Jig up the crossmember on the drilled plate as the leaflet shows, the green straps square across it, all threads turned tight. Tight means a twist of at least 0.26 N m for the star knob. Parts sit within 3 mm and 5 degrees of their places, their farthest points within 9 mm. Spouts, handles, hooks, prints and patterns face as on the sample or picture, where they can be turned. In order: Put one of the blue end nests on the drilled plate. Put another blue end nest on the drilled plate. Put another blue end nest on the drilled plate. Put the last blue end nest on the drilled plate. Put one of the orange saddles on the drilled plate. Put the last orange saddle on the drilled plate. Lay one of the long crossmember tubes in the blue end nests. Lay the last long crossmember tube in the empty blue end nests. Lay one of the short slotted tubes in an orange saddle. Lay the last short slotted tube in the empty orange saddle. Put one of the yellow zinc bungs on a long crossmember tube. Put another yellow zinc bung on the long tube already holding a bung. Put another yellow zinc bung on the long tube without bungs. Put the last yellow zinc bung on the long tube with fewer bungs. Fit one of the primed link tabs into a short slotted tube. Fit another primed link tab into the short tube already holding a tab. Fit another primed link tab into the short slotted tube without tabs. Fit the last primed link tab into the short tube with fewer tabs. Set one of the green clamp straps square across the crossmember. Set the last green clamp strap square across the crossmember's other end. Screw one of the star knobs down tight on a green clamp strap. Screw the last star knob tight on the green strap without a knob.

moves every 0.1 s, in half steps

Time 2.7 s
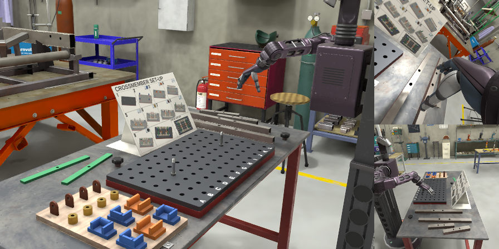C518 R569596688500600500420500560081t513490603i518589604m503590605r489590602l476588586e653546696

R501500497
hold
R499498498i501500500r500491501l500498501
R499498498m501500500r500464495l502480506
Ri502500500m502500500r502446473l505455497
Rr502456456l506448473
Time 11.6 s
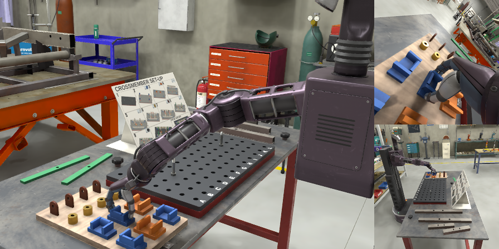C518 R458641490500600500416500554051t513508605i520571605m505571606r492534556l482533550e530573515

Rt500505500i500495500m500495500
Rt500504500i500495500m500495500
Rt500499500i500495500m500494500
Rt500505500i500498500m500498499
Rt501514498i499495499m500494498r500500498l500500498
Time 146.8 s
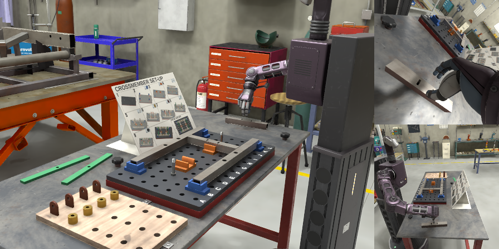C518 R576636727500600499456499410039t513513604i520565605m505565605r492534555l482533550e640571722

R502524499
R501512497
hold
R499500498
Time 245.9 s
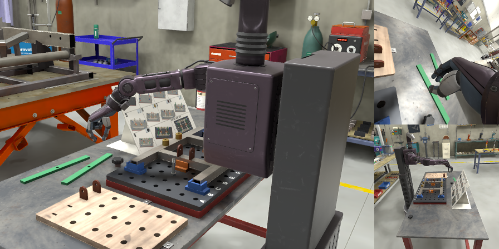C518 R428615566499600500401499489016t512526604i520554605m506554605r491534556l482533550e517561569

R496500425500460500500
R496500425500460500500
R496500422500458500500
R497498424500460500500
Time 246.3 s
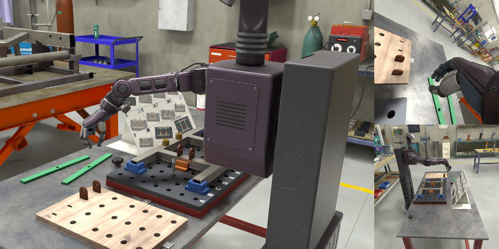C518 R427616549499600500409499459016t512526604i520554605m506554605r491534556l482533550e514563567

R496498422500458500500
R496500425500460500500
R496500425500460500500e466502479
R496502425500460500500
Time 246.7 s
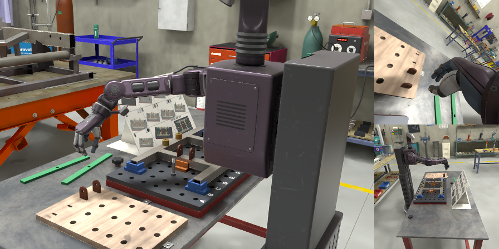C518 R426616535499600500424499435016t512526604i520554605m506554605r491534556l482533550e508565563

R497508427502458499500
R497526427499460498500
R496542434500466500500
R498558452500474500500
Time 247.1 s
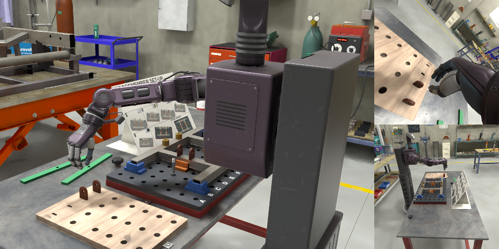C518 R425622521499600500443500418016t512526604i520554605m506554605r491534556l482533550e501569557

R498560471500484500500
R500552486
R500536493
R501518497
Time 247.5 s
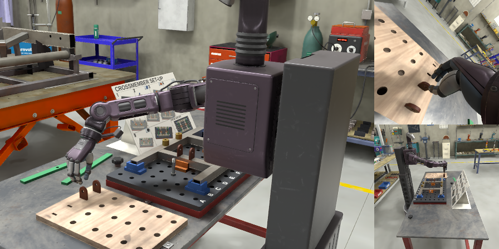C518 R425631519500600500447500415016t512526604i520554605m506554605r491534556l482533550e499575552

R501508497
hold
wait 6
R502500499
hold
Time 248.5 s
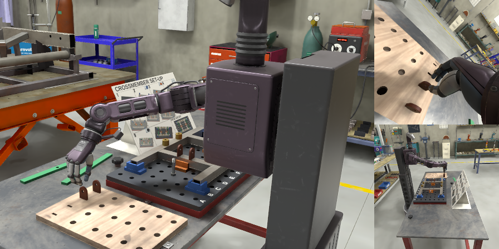C518 R425632519500600500447500415016t512526604i520554605m506554605r491534556l482533550e499576552

hold
R502498496
hold
hold
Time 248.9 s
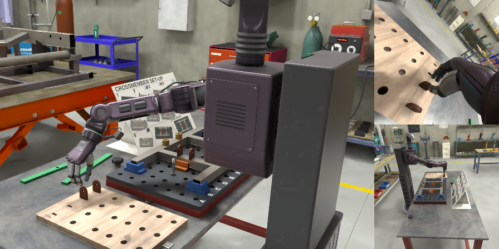C518 R425632519500600500447500415016t512526604i520554605m506554605r491534556l482533550e499576552

R500514496
R501530494503502501500
R501538494
R501532494t500504500i500495500m500495500
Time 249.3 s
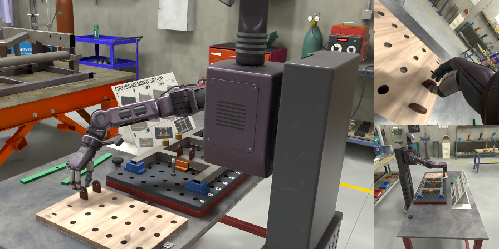C518 R425637519500600501446500416016t512526604i520554605m506554605r491534556l482533550e499578551

R501522497500500500500
Rt500504500i500495500m500495500
Rt500504500i500494500m500495500
Ri500495500m500495500
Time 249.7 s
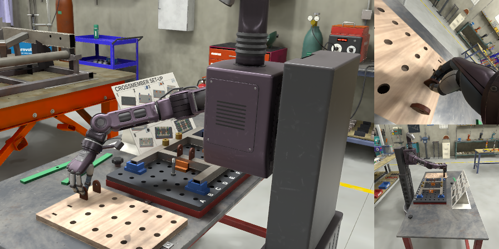C518 R425640519500600500446500416005t513530604i520547606m506547605r491534556l482533550e499580550

Rt500504500i500494500m500495500
R501500497t500502499i500498499m499499499
Rt501508497i499496498m499498498r500500499l500500499
R501500497t502513495i498494497m499495497r500500497l500500498
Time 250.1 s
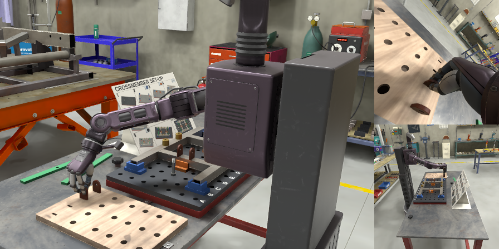C518 R425640519500600500446500416003t512530605i520544606m505546605r491534556l482533550e499580550

R501492497t502515495i498495497
R501482497i499495497l501500498e500484507
R502470499i499496497r500500498l501500498
R502462499r500500498
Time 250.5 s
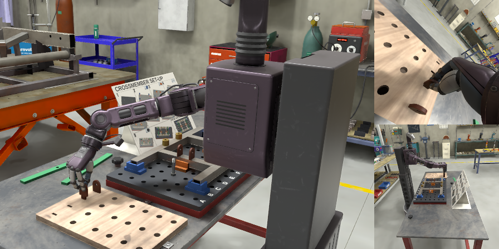C518 R426636519500600501446500416001t512531604i520545606m505546605r491533552l483533547e499578551

R502458499
R501460497t502512495i498493497m500494497r500500498l500500498
R501474497
hold
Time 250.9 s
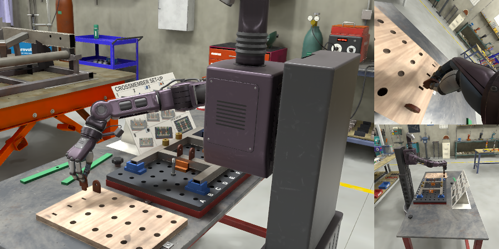C518 R426630519500600501446500416001t513532604i520545606m506546605r492533550l482533545e499574553

Rr500501498l500501498
hold
hold
R501478497
R501452497t501512496r500501499l500501500
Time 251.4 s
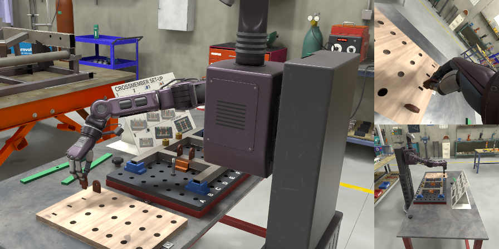C518 R426627519500600500446500416001t513532604i520545606m506546605r492534549l482534543e500574553

R502420503500504500500
R503402512500508500500e509442525
R505394527500516500500e517434532
R506402543503524501500
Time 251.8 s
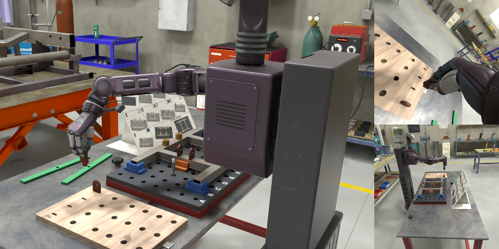C518 R426609523500600501440500420001t512532604i520545606m506546605r492535548l482535543e501563558

R508428559501534502500r500501499
R509456567501538502500
R511482571501540502500
R511492571503542501500
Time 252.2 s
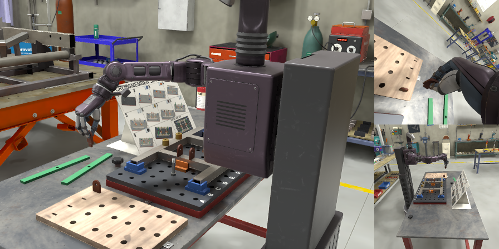C518 R428601537499600502421500438001t512532604i520545606m506546605r492536547l482535543e509557565

R511498571503542501500
R511498571501540502500
R512500573502540503500e533488519
R514500571502540503500
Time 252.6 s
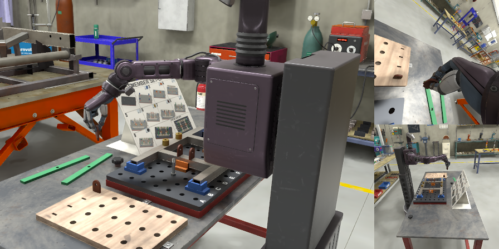C518 R430601551498600503407500462001t512532604i520545606m506546605r492536547l482535543e516555569

R519498568502540503500
R530498566502540503500
R545498564502540503500
R560498559501540502500
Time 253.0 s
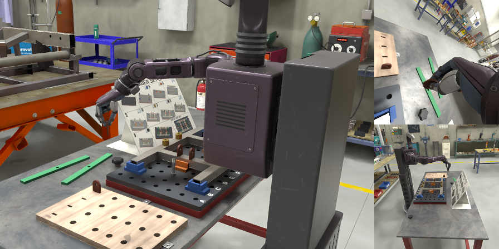C518 R437601565497600505401498489001t512532604i520545606m506546605r492536547l482535543e526554573

R581498551501540502500
R598498543501538502500e600492520
R612500532501532502500e608492515
R616500520501526502500
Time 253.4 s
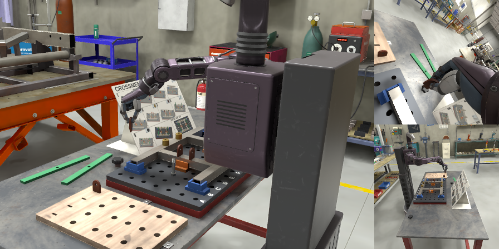C518 R457601573497600506401496513001t512532604i520545606m506546605r492536547l482535543e544553577

R616500512501522502500
R612502510501520502500
R605508510500520500500
R591516507500516500500
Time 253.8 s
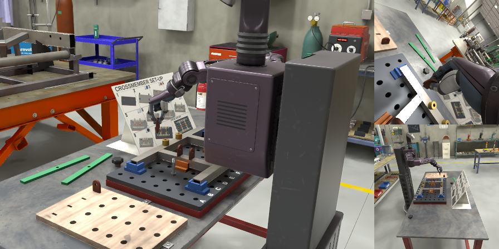C518 R478602576496600507404494527001t512532604i520545606m506546605r492536547l482535543e567553575

R564524505500512500500
R537530503
R514522500
R503512498499500498500
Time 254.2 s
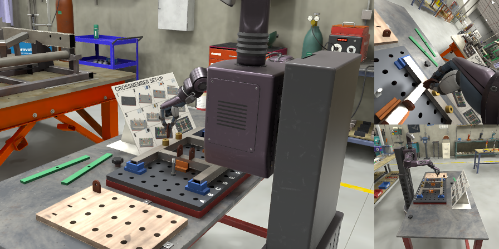C518 R486607577496600507405494531001t512532604i520545606m506546605r492536547l482535543e575554573

hold
hold
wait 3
R496498498
hold
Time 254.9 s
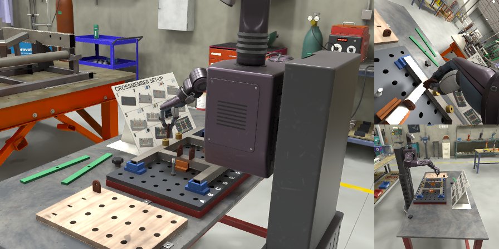C518 R485607577497600507405495531001t512532604i520545606m506546605r492536547l482535543e575554573

R497498499
hold
R499500498
hold
B500497495
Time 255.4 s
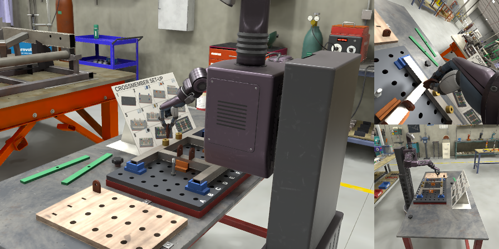C518 R485607577497600507405495531001t512532604i520545606m506546605r492536547l482535543e575554573

B501488482
B502475464
B502464448
B502459440
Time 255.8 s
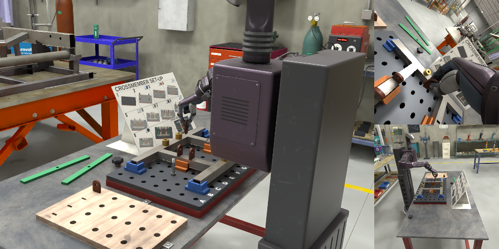C518 R505607593498600507409495542001t512532604i520545606m506546605r492536547l482535543e591554577

B502460441
B502466449
B501475462
B501488481
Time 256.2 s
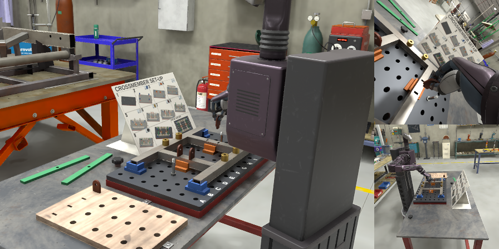C518 R532607609498600507416495554001t512532604i520545606m506546605r492536547l482535543e616554582

hold
hold
hold
hold
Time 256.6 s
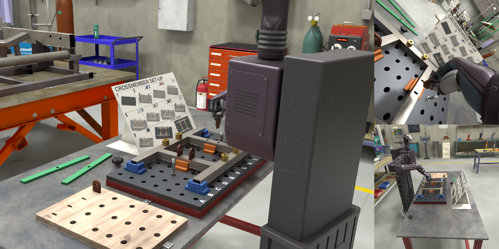C518 R531607608499600508416495554001t512532604i520545606m506546605r492536547l482535543e617554582

hold
hold
hold
hold
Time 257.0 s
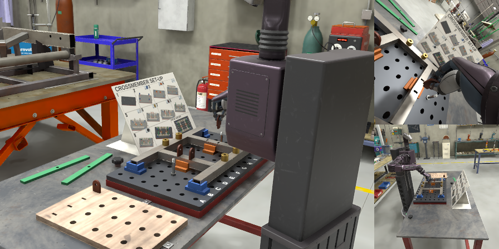C518 R531607608499600508416495554001t512532604i520545606m506546605r492536547l482535543e617554582

hold
hold
R503514501
R506530501
R504546500t502511496i499494497m499493496
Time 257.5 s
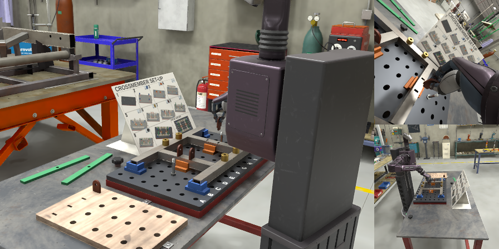C518 R532610608499600508416495554001t512532604i520545606m506546605r492536547l482535543e617555582

R502552499
R499546498
R499534498
R499518498
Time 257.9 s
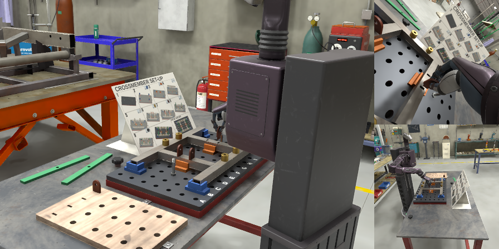C518 R532619609499600508416495554001t513531604i520545605m506545605r492536547l482535543e616557582

R501508497
R499502498
hold
hold
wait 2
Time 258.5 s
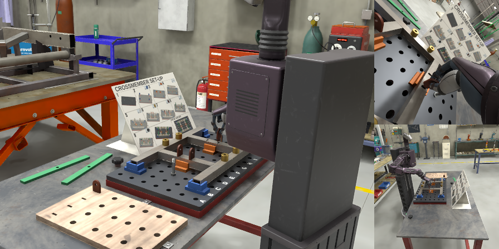C518 R532620609499600508416495554001t513531604i520545605m506545605r492536547l482535543e616557582

R497502499498502497500
R496504500497502495500
R496506500
R497506499499500498500
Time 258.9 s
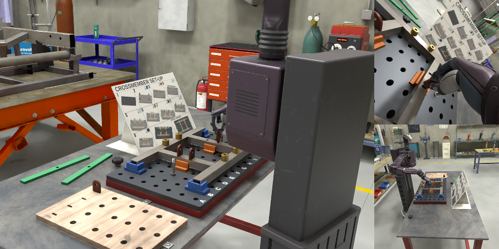C518 R532621609501600506416497555001t513531604i520545605m506545605r492536547l482535543e614558583

R501512497
R501516497
R499518498
R499516498
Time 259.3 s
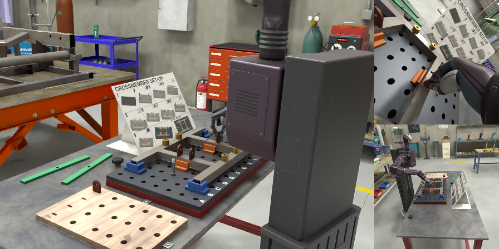C518 R532624609501600506416498555001t513531604i520545605m506545605r492536547l482535543e614559583

R499510498
hold
hold
Rt500506498i499497499m499497499
Rt500499500i500499500m500499500
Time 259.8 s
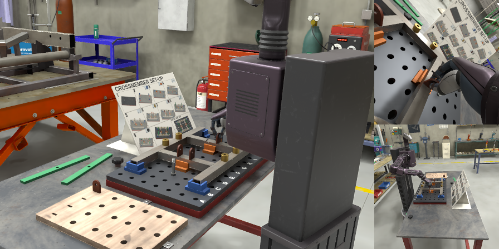C518 R532625609501600506416498555002t513531604i520545605m505545605r492536547l482535543e614559584

Rt500498500i500502500m500502500
Rt500496500i500504500m501504500
hold
Rt500499500i500504500m500504500
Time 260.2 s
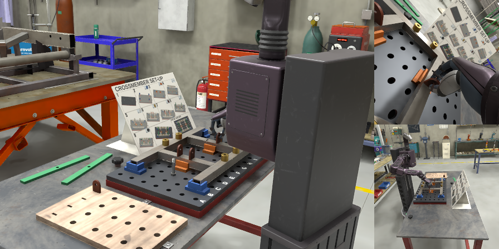C518 R532625609501600506416498555009t513527604i520549605m506549605r492536547l482535543e614559584

Ri500503500r500498502l500500502
Rm499502500r500498506l500498504
R499488498t500498500i500503500m500503500r500500504l500499503
R499468498r500500503l501498504
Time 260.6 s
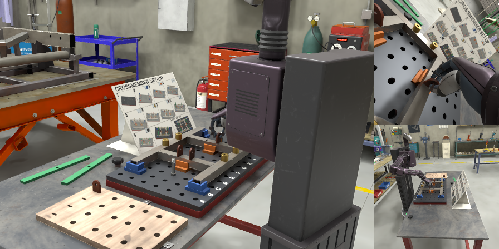C518 R532625609501600506416498555012t513527604i520552605m505552605r492534551l482534546e614559584

R499452498r500500502l501499503
R499446498
R499458498r500500502
R499478498r500500502l500500501
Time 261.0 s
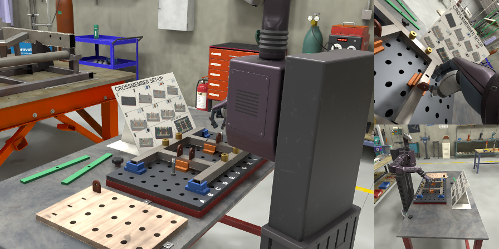C518 R532615609501600506416498555015t513525604i520553605m506553605r492534554l482533549e615556583

hold
hold
B501500500
B509503499
B522506498
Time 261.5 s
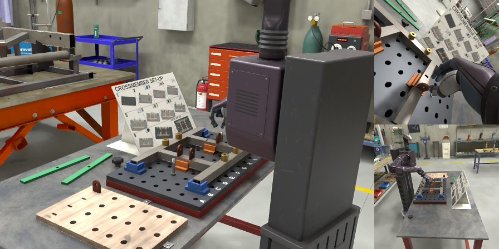C518 R532615609501600506416498555016t513525604i520553605m506553605r492534555l482533550e615556583

B531508498
B530508498
B518505499
hold
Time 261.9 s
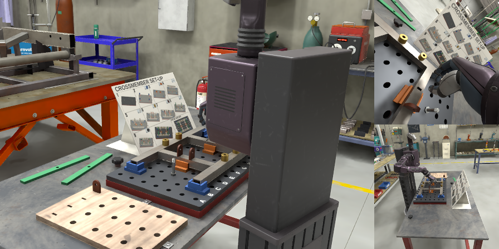C518 R520616617502600505417499555016t513525604i520553605m506553605r492534555l482533550e605556589

hold
hold
R494500499
hold
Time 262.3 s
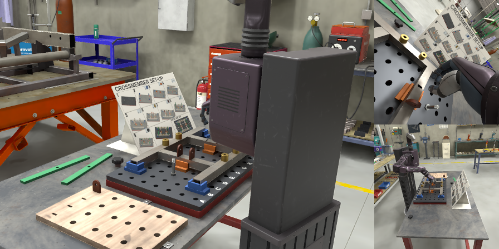C518 R523615615501600506417497555016t513525604i520553605m506553605r492534555l482533550e606556589

hold
hold
hold
R481490496500498500500
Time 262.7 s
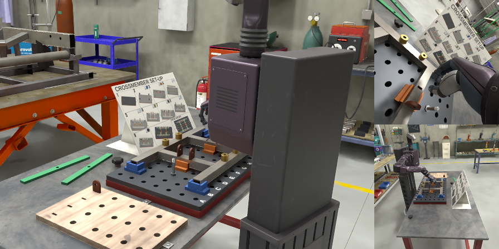C518 R522615616501600506417498555016t513525604i520553605m506553605r492534555l482533550e606556589

R456484494500494500500
R423484494499488498500
R400490492499486498500
R385494489500484500500
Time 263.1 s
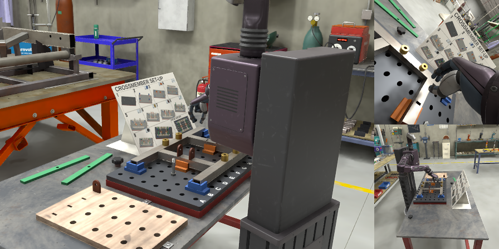C518 R509612615501600505413499550016t513525604i520553605m506553605r492534555l482533550e595557594

R380496490500484500500
R380498490500482500500
R379498488500482500500e391502518
R381498487500482500500e389500511
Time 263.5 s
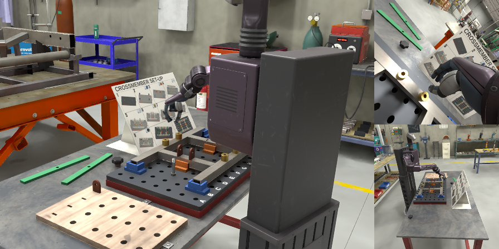C518 R485612613501600505408499539016t513525604i520553605m506553605r492534555l482533550e573559600

R381498487500482500500e388502502
R382500482500480500500e390504493
R384500473500478500500
R389500458500472500500
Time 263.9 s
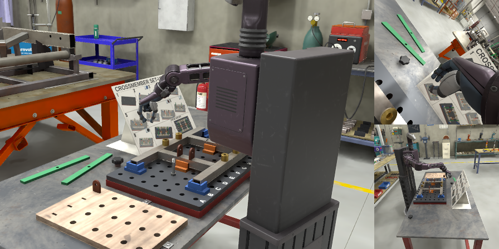C518 R462612610501600504403500526016t513525604i520553605m506553605r492534555l482533550e550560599

R396496447500468500500
R413498432500462500500
R430498421500460500500
R453500414500460500500
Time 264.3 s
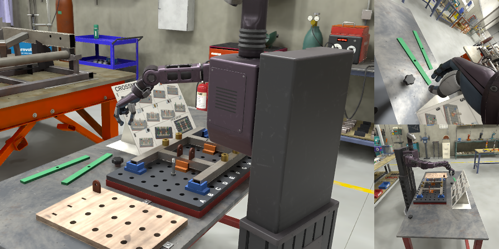C518 R444612598501600504400501501016t513525604i520553605m506553605r492534555l482533550e533562593

R467500410500460500500e462502481
R479498407497460499500
R485498404497458499500
R486500402497458499500
